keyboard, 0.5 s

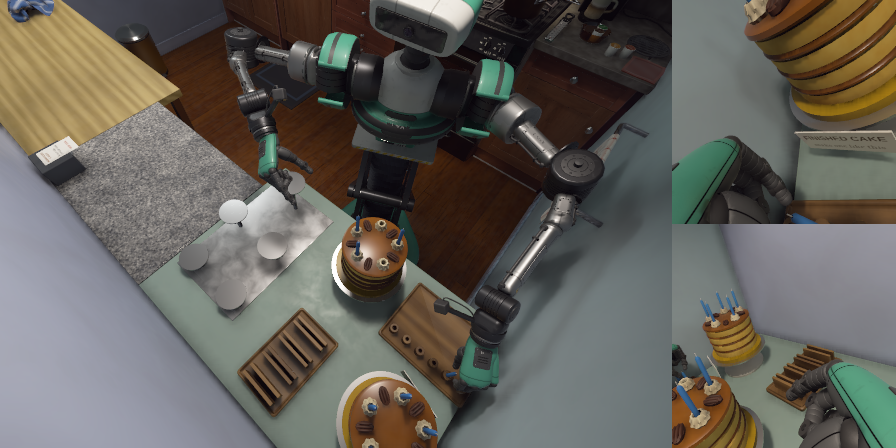R -79 610 458, 70 65 -29, -35 -3 -94, 60, tips 15 -5 124, 15 98 125, 6 44 74, -10 40 66, -22 39 60. L 293 791 52, 1 100 -8, 22 7 97, 9, tips 15 -30 124, 15 -64 125, 6 -43 74, -10 -40 66, -21 -39 59. Base. Camera 887, 1 87 50, 100 -1 0

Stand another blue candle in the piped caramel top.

R> x1 L> f13 x1
